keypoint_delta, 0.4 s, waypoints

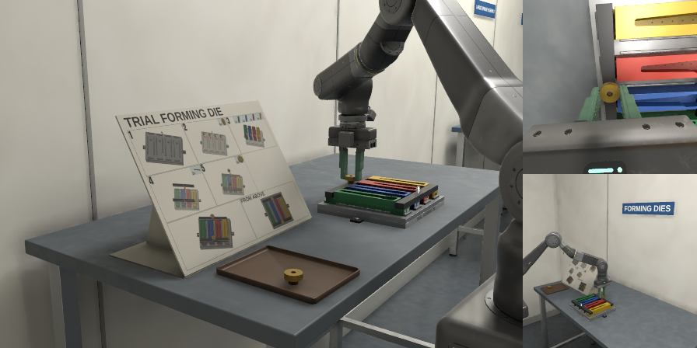R 225 284 1329, 0 100 0, 82 0 -57, 29. Base. Camera 358, 0 21 98, 100 0 0

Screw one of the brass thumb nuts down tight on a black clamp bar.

R500499500492500505509500495 B500500500
